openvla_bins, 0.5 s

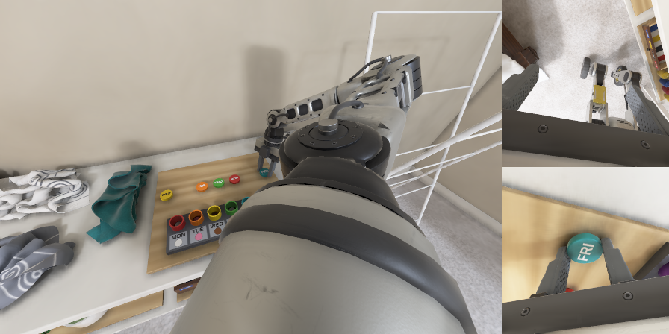R 55 16 660, -17 84 52, 74 46 -50, 40. L -403 272 -18, 0 73 68, 40 -62 67, 110. Base. Head -66 43. Camera 492, 0 -73 -68

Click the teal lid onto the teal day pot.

120 125 99 128 128 128 65 128 128 128 128 128 128 255 128 128 128 128 128
